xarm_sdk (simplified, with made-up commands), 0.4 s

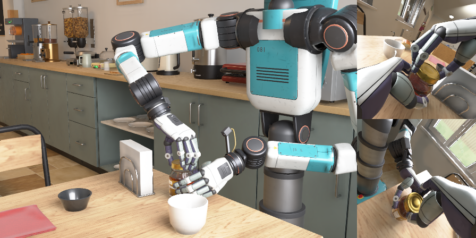R 345 -78 99, 0 0 -100, -33 94 0, 51, tips 15 15 122, 22 81 123, 3 81 123, -12 74 120, -28 75 108. L 348 -75 45, 53 -73 -42, -81 -59 0, 62, tips 15 -8 123, 21 -84 123, 4 -85 123, -12 -83 119, -28 -79 106. Camera 1060 774 437, -62 -76 -19, -77 64 0
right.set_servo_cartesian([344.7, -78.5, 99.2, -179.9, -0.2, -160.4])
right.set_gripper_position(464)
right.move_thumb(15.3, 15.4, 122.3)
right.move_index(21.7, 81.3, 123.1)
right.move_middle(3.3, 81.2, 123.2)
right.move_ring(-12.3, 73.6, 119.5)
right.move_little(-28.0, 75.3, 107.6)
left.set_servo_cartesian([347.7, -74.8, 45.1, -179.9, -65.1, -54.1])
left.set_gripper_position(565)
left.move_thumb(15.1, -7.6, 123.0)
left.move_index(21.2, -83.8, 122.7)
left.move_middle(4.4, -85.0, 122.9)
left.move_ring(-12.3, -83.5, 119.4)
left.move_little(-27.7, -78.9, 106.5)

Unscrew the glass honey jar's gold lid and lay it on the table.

right.set_servo_cartesian([346.2, -79.6, 99.1, -179.9, -0.1, -119.8])
right.set_gripper_position(331)
right.move_thumb(19.0, 55.9, 107.1)
right.move_index(20.3, 50.0, 117.1)
right.move_middle(4.4, 65.4, 119.9)
right.move_ring(-12.3, 73.3, 119.5)
right.move_little(-27.9, 75.1, 107.6)
left.set_servo_cartesian([347.8, -75.0, 44.7, -180.0, -65.1, -54.0])
left.set_gripper_position(424)
left.move_thumb(15.1, -37.6, 116.0)
left.move_index(20.5, -60.6, 120.7)
left.move_middle(4.4, -76.0, 121.8)
left.move_ring(-12.1, -77.5, 119.2)
